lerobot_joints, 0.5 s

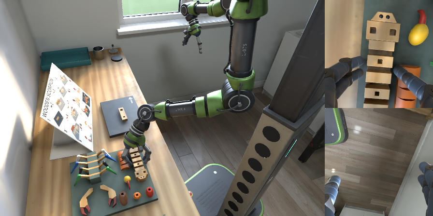R joints 4 51 25 -3 -115 -4, 645 -266 208, 0 0 -100, 100 0 0, 126, tips 0 -75 146, 12 74 147, -12 74 147. L joints 43 -18 90 -40 -47 -136, 227 469 41, -24 9 -97, 33 94 0, 49, tips 0 34 145, 12 -33 147, -12 -33 147. Torso joints 822. Base. Camera -266 764 851, 57 -49 -66, -63 -77 3
{"right_j1.pos": 4.1, "right_j2.pos": 50.7, "right_j3.pos": 24.6, "right_j4.pos": -2.9, "right_j5.pos": -115.3, "right_j6.pos": -4.3, "right_grip.pos": 100, "right_thumb_x.pos": 0.0, "right_thumb_y.pos": -74.8, "right_thumb_z.pos": 145.6, "right_index_x.pos": 11.5, "right_index_y.pos": 73.6, "right_index_z.pos": 146.7, "right_middle_x.pos": -11.5, "right_middle_y.pos": 73.6, "right_middle_z.pos": 146.7, "left_j1.pos": 42.6, "left_j2.pos": -17.5, "left_j3.pos": 90.2, "left_j4.pos": -40.4, "left_j5.pos": -47.5, "left_j6.pos": -136.1, "left_grip.pos": 39, "left_thumb_x.pos": 0.0, "left_thumb_y.pos": 33.5, "left_thumb_z.pos": 145.4, "left_index_x.pos": 11.5, "left_index_y.pos": -32.6, "left_index_z.pos": 146.6, "left_middle_x.pos": -11.5, "left_middle_y.pos": -32.6, "left_middle_z.pos": 146.6, "t1.pos": 821.5, "forward.pos": 0.0, "left.pos": 0.0, "turn_left.pos": 0.0}

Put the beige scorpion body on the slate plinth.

{"right_j1.pos": 4.1, "right_j2.pos": 50.7, "right_j3.pos": 24.6, "right_j4.pos": -2.9, "right_j5.pos": -115.3, "right_j6.pos": -4.3, "right_grip.pos": 100, "right_thumb_x.pos": 0.0, "right_thumb_y.pos": -74.8, "right_thumb_z.pos": 145.6, "right_index_x.pos": 11.5, "right_index_y.pos": 73.6, "right_index_z.pos": 146.8, "right_middle_x.pos": -11.5, "right_middle_y.pos": 73.6, "right_middle_z.pos": 146.8, "left_j1.pos": 42.6, "left_j2.pos": -17.5, "left_j3.pos": 90.2, "left_j4.pos": -40.3, "left_j5.pos": -47.5, "left_j6.pos": -136.2, "left_grip.pos": 17, "left_thumb_x.pos": 0.0, "left_thumb_y.pos": 24.2, "left_thumb_z.pos": 145.5, "left_index_x.pos": 11.5, "left_index_y.pos": -23.3, "left_index_z.pos": 146.7, "left_middle_x.pos": -11.5, "left_middle_y.pos": -23.3, "left_middle_z.pos": 146.7, "t1.pos": 821.5, "forward.pos": 0.0, "left.pos": 0.0, "turn_left.pos": 0.0}
